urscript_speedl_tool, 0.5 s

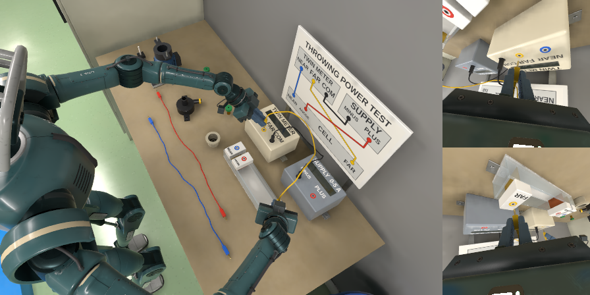R 166 910 343, 21 70 68, -96 0 29, 11. L 139 885 649, 67 71 -20, 29 0 96, 11. Base. Camera 1031, -1 85 52, 100 1 0

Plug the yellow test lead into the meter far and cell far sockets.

speedl(in_tool([0.008, -0.001, 0.005, 0.00, 0.00, 0.00]), a=5) # right
rq_move(255) # right
speedl(in_tool([0.009, 0.000, 0.009, 0.01, 0.00, -0.01]), a=5) # left
rq_move(255) # left
set_base([0.000, 0.000, 0.000])
